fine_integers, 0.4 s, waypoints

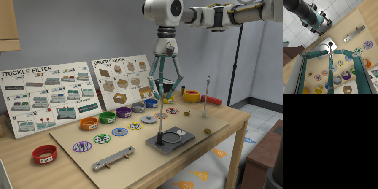R 418 -82 1051, 0 0 -100, 99 11 0, 24, tips 0 -18 200, 16 9 200, -16 9 199. Base. Camera 117 557 1301, 49 -80 -33, -85 -53 2
41783,-8167,105084,20978,23363,31,2358,0,-1813,19962,1589,943,19952,-1554,900,19913,0,0,0

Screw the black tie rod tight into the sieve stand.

41825,-8118,105169,10878,29483,53,1463,0,-1319,19963,1208,734,19954,-1382,758,19915,0,10,-1
